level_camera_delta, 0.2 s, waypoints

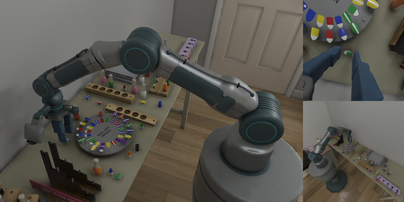R -305 825 730, 9 99 -11, -27 -8 -96, 34. Base. Camera 1672, 3 64 76, 100 -5 0

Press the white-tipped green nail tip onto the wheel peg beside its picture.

R501506499499498500500 B500500500
